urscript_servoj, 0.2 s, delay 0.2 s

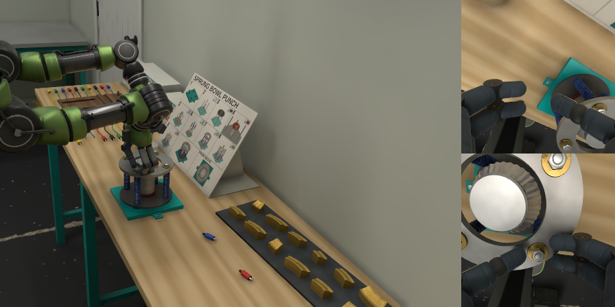R joints -10 16 78 40 -96 89, 541 -67 131, 0 0 -100, 26 -97 0, 24, tips 0 -21 129, 12 20 131, -12 20 131. L joints -4 20 78 35 -79 116, 619 125 164, 0 0 -100, 41 -91 0, 24, tips 0 21 129, 12 -20 131, -12 -19 130. Torso joints 838. Base. Camera 148 -1189 783, 47 77 -44, 87 -48 9
servoj([-0.1792, 0.2774, 1.3642, 0.6969, -1.6737, 1.5484]) # right
rq_move(207) # right
set_thumb([0.000, -0.021, 0.129]) # right
set_index([0.012, 0.020, 0.131]) # right
set_middle([-0.012, 0.020, 0.131]) # right
servoj([-0.0633, 0.3467, 1.3583, 0.6162, -1.3731, 2.0326]) # left
rq_move(206) # left
set_thumb([0.000, 0.021, 0.129]) # left
set_index([0.012, -0.020, 0.131]) # left
set_middle([-0.012, -0.019, 0.130]) # left
set_torso([0.838])
set_base([0.000, 0.000, 0.0000])

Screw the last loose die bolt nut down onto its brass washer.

servoj([-0.1978, 0.3572, 1.2502, 0.6547, -1.8723, 1.2454]) # right
set_thumb([0.000, -0.022, 0.129]) # right
set_index([0.012, 0.019, 0.130]) # right
servoj([-0.0633, 0.3459, 1.3598, 0.6162, -1.3737, 2.0331]) # left
set_index([0.012, -0.020, 0.130]) # left
set_middle([-0.012, -0.020, 0.130]) # left
set_base([0.000, 0.000, -0.0002])
